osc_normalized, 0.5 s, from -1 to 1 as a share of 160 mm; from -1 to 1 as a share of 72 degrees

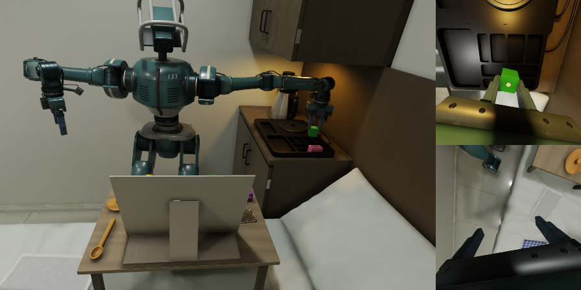R 361 -328 1057, 0 0 -100, 79 61 0, 110. L 123 727 1029, -2 -1 -100, 8 100 -1, 34. Base. Camera 1296 263 1494, -89 1 -45, -2 100 7

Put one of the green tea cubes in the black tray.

[0.000, 0.000, 0.000, 0.000, 0.000, 0.000, -1.00, -0.275, 0.361, -0.064, 0.005, 0.003, 0.144, 0.39, 0.000, 0.000, 0.000]
